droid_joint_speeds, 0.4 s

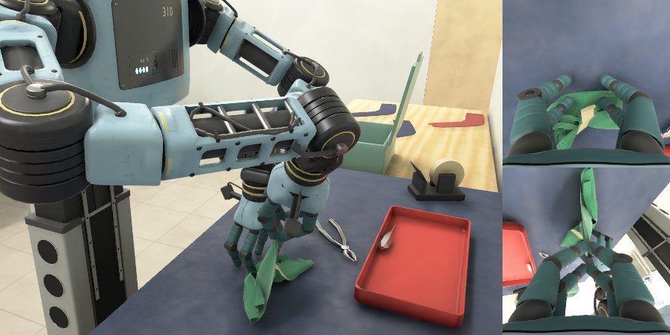R joints 67 42 -77 97 104 -84 -144, 407 -92 154, -35 38 -86, -92 -31 24, 0, tips 21 -3 131, 19 9 134, -19 5 132, -19 -4 132. L joints 60 18 -98 103 60 -82 -20, 320 2 16, -4 2 -100, 33 95 0, 40, tips 18 28 131, 19 -28 131, -19 -28 131, -19 28 131. Torso joints 810. Base. Camera 623 -688 485, -39 85 -35, 91 42 1

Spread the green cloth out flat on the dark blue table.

[0.04, 0.06, 0.06, 0.16, 0.03, -0.05, 0.03, 1.00, 0.000, 0.000, 0.000, 0.000, 0.000, 0.000, 0.000, 0.000, 0.000, 0.000, 0.000, 0.000, 0.00, 0.00, 0.00, 0.00, 0.00, 0.00, 0.00, 0.64, 0.000, 0.000, 0.000, 0.000, 0.000, 0.000, 0.000, 0.000, 0.000, 0.000, 0.000, 0.000, 0.000, 0.000, 0.000, 0.000]
